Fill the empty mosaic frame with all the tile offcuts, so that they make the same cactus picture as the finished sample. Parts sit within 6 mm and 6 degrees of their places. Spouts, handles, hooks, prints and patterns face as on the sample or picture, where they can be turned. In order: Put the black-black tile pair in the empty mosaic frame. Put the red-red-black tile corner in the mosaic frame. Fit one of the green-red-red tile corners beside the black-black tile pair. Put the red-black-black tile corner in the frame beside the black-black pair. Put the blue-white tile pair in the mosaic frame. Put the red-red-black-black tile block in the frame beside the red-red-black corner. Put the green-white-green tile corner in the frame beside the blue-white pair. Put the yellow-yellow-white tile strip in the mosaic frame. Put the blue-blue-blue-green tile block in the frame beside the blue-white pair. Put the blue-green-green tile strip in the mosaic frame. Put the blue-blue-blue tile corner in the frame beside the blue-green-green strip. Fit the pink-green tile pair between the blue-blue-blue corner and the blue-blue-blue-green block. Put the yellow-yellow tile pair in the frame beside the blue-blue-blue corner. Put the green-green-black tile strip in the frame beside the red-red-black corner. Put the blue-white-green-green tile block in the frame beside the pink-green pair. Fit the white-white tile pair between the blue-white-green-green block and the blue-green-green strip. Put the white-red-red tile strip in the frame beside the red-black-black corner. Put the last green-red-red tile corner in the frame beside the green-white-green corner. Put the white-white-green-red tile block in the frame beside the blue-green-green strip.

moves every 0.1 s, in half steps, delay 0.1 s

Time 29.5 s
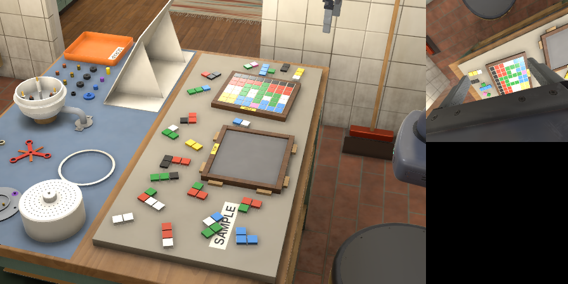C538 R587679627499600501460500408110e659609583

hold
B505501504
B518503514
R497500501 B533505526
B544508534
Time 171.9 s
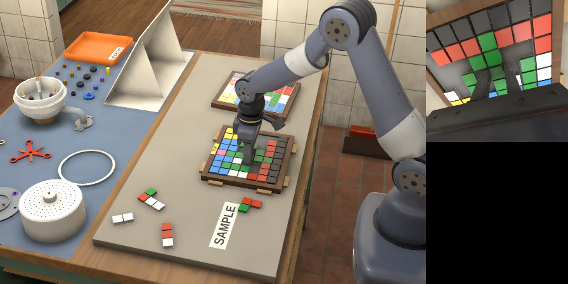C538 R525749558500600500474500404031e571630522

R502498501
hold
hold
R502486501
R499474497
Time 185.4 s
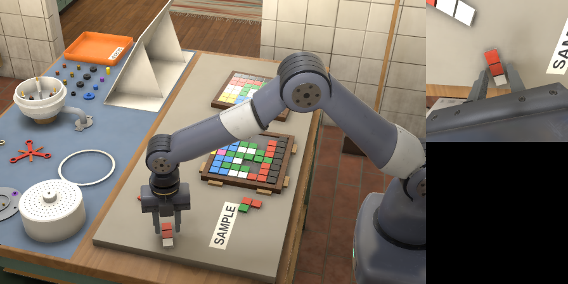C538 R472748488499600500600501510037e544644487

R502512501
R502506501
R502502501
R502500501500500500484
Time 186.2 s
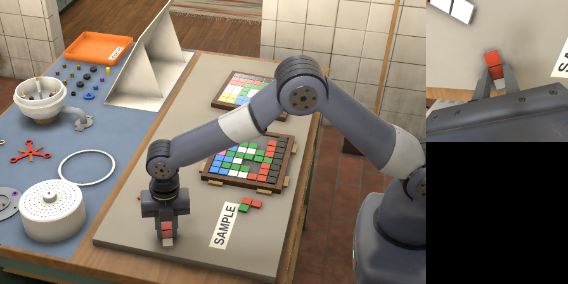C538 R472751487498600500599502511025e543646487

hold
R504486502
R505472504
R512460516500504500500
R525458533500512500500
R544470559498522499500
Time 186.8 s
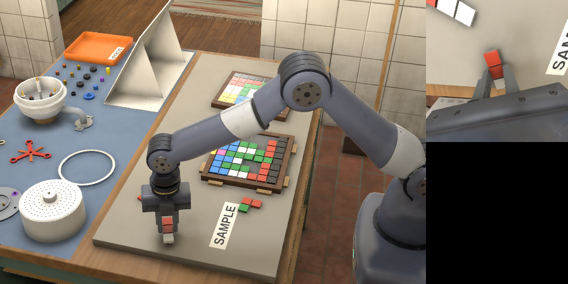C538 R473746489498600500600502509025e546643487

R560482581498534499500
R567492591500546500500
R567496591501554498500
R567498591501558498500
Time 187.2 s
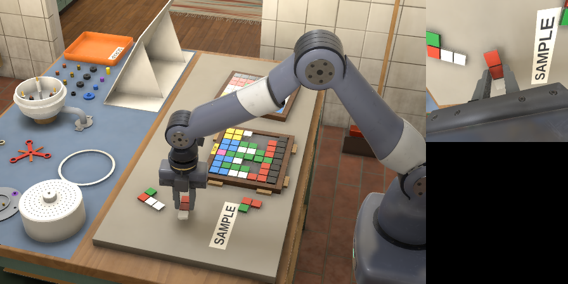C538 R486742507498600500598502479025e555633497

R566498593501560498500
R565498590501558498500
R567498591500558500500
R569498592502560501500
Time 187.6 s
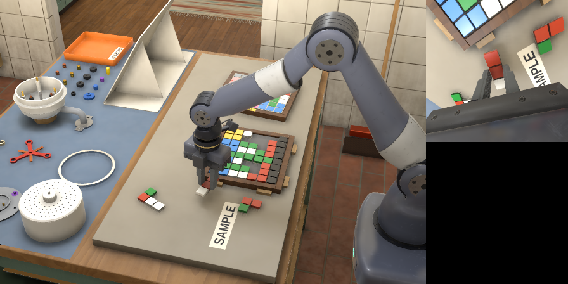C538 R500742527499600500580501439025e563629506

R569498592503560499500
R566498593501560498500
R563498589500558500500
R566498593500560500500
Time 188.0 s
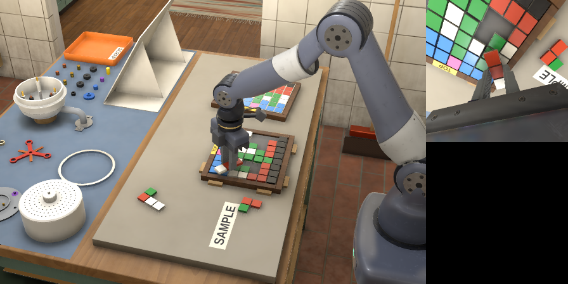C538 R514742547499600500545501411025e570627515

R567498591501560498500
R565500590501558498500
R564500588500556500500
R560502581500550500500
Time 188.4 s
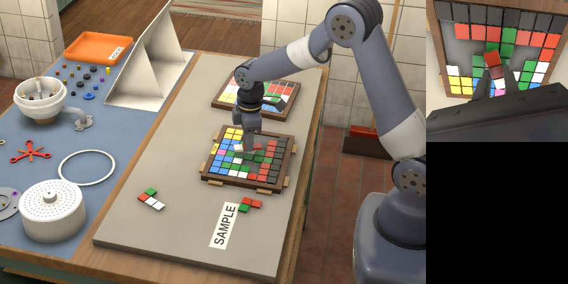C538 R528742567500600500501500400025e576628525

R552506571500540500500
R537510554501526498500
R525512533503514499500
R513508515502508501500
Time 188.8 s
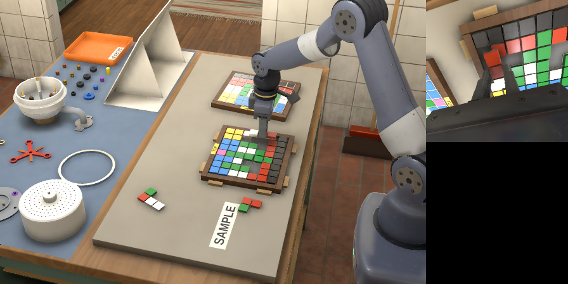C538 R538744581500600500475500403025e579630532

R505502504
hold
hold
hold
hold
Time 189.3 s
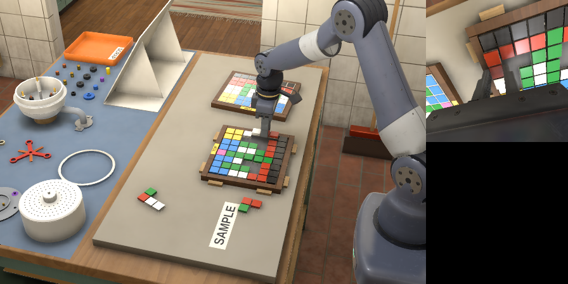C538 R539745582499600501473500404025e580631532

R499498497
hold
R499498497
hold
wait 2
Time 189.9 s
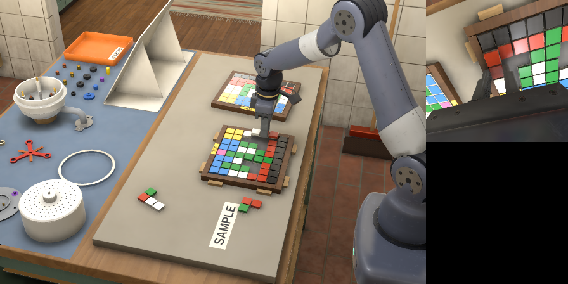C538 R539744582499600501473500404025e579631532

R503502499500498500500
R504506500
R504510500
R503512499
R501512498
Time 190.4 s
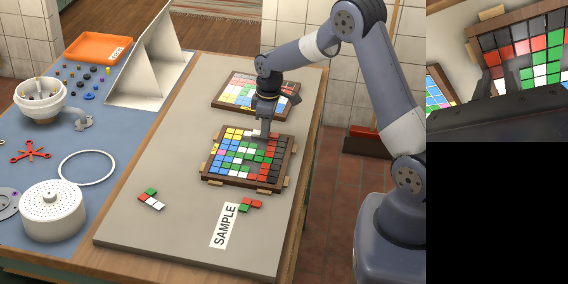C538 R539746582500600501474500403025e579631532

R501508498
hold
hold
hold
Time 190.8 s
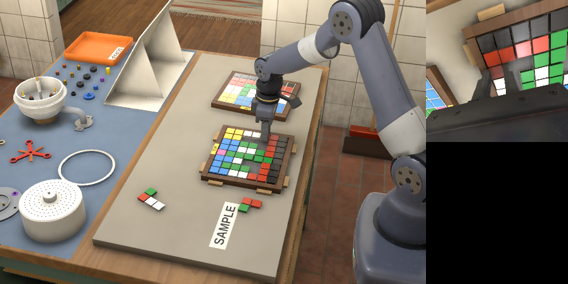C538 R539748582500600501474500403025e579632533

R500500500500500500510
R500500500500500500506
hold
hold
hold
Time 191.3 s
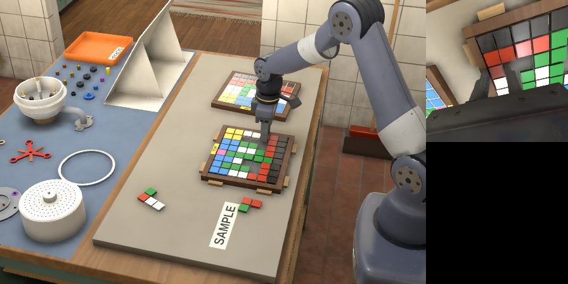C538 R539748582500600501474500403031e578632533

hold
R503486499
R501474494500498500500
R495476472500490500500
R489486445500478500533
R484494418500460500500
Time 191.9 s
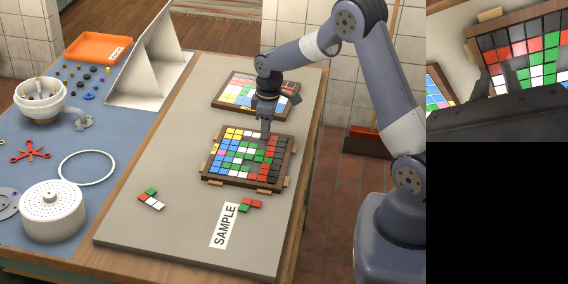C538 R539744579500600500477500403031e579630530

R480496401500442500500
R480498393500434500500
R480498393500432500500
R479500390500430500500
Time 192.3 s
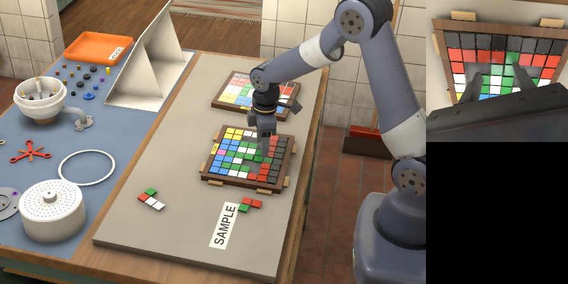C538 R534744556500600501522501402064e578623517

R478500392498430499500
R478500392498432499500
R480500393499432502500
R480504401499432502500
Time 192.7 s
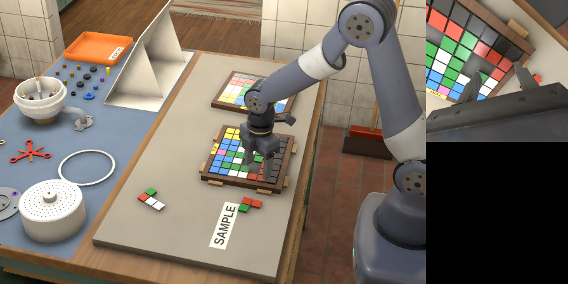C538 R529744533500600501568501426064e577620505

R484508414498434499500
R489514440498452499500
R495516463497472501500
R497512483499488502500
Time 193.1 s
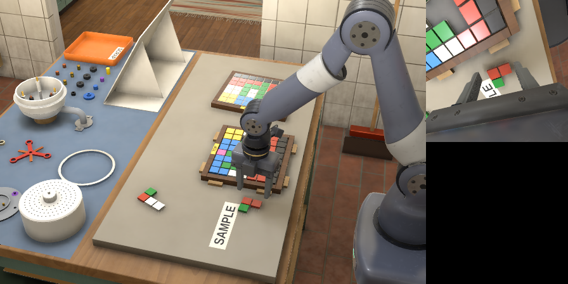C538 R526746517500600501591501458064e575620500

hold
R502498501500500500500
R502498501
hold
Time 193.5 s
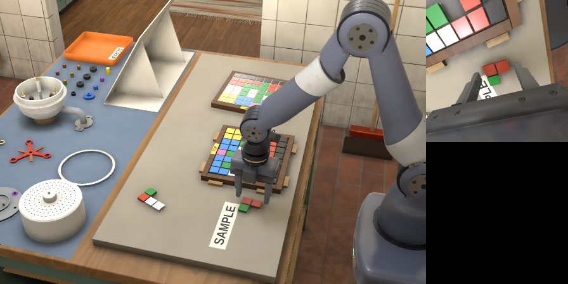C538 R525747515499600501593501464064e574621499

R499508502500498500500
R497514501
R499516502
R500514500
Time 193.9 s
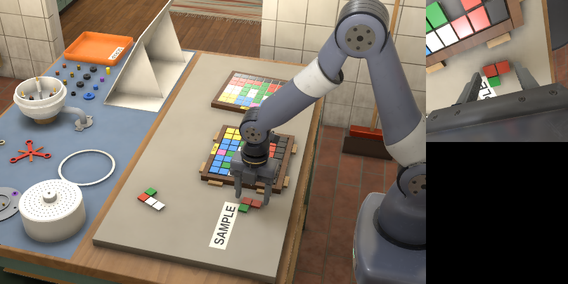C538 R525749515499600501593501464064e572622500

R502510501
hold
R502500501
R500500500498500499484
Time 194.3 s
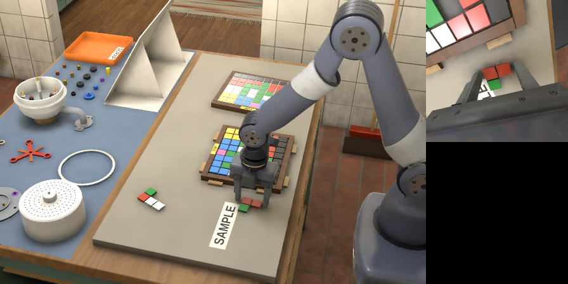C538 R525751515499600501593501464064e571623500

hold
hold
hold
hold
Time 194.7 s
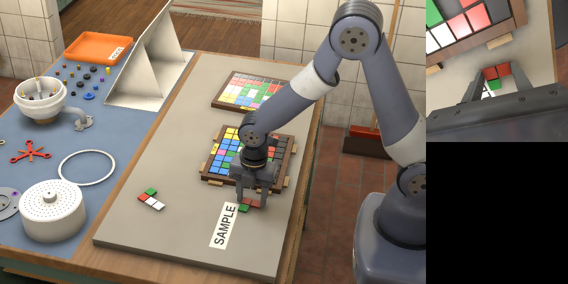C538 R524751515500600500593500464051e570623501

hold
hold
hold
R504498502
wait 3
R502488501
R501474503
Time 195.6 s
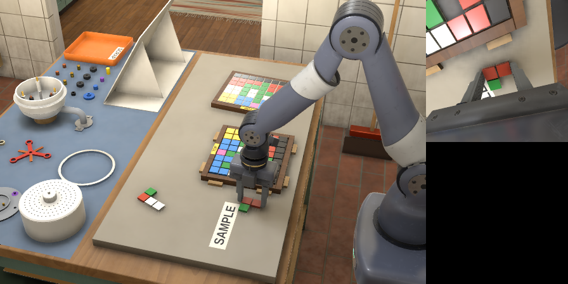C538 R525750515500600500593500464051e571622501

R501464512501512503500
R505460524500530500500
R506470540500554500500
R508482552500572500500
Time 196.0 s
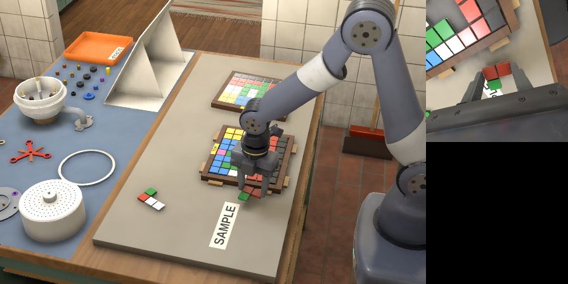C538 R525743520499600500583501445051e577620501

R511492560500582500500
R510496561500584500500
R510498561500584500500
R509500559500582500500
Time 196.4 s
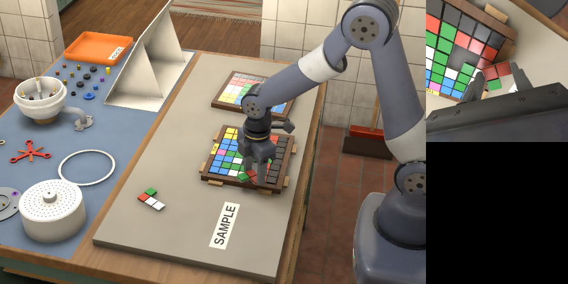C538 R527742533499600500535500406051e578620507

R509504559500584500500
R508506556500582500500
R507508543501562498500
R507510529501540498500
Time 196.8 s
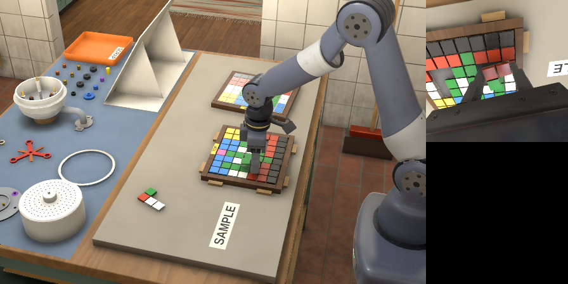C538 R529743544499600500483499401051e577622512

R504508515502520501500
hold
hold
hold
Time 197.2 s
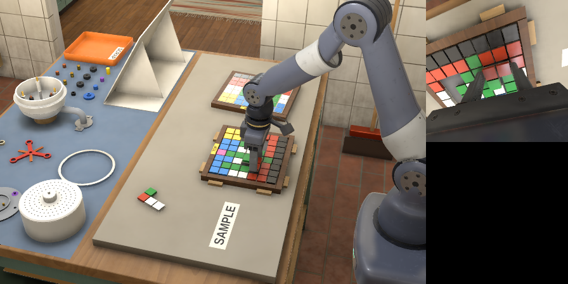C538 R529744547499600500470500405051e576623514

hold
R499502497
R499504497497498501500
R500508500
R502510501
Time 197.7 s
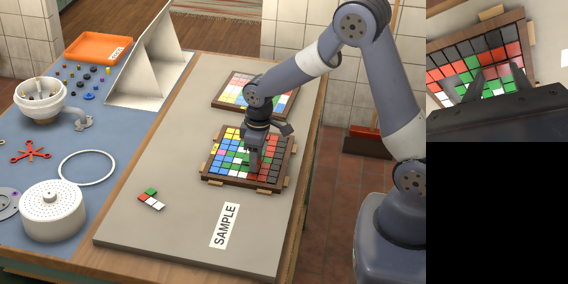C538 R529745547499600500471499404051e576623514

R500510500
R501506498
hold
hold
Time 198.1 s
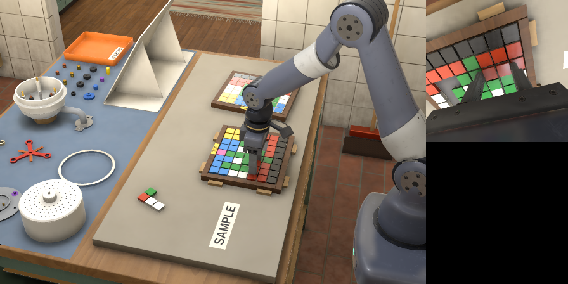C538 R529747547499600499471499404051e575624515

hold
R502500501500500500510
R502500501500500500506
hold
hold
